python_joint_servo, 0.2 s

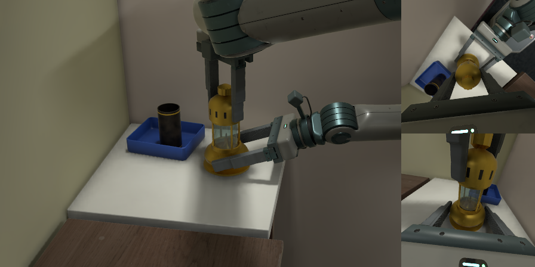R joints -8 10 -17 102 -23 -25 -148, 602 -171 29, 93 10 -35, 11 -99 0, 99. L joints 71 -9 -89 64 72 -85 -52, 595 -171 136, 0 0 -100, -81 58 0, 72. Torso joints 854. Base. Camera 239 948 675, 31 -84 -45, -94 -33 -4
right.servo_j([-0.147, 0.172, -0.305, 1.788, -0.394, -0.435, -2.592])
right.gripper.move(0.099)
left.servo_j([1.245, -0.152, -1.559, 1.117, 1.253, -1.482, -0.910])
left.gripper.move(0.072)
torso.move(0.854)
base.move(0.000, 0.000, 0.000)

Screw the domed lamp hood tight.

right.servo_j([-0.145, 0.174, -0.307, 1.786, -0.391, -0.432, -2.591])
right.gripper.move(0.089)
left.servo_j([1.265, -0.157, -1.595, 1.109, 1.289, -1.457, -1.438])
left.gripper.move(0.062)
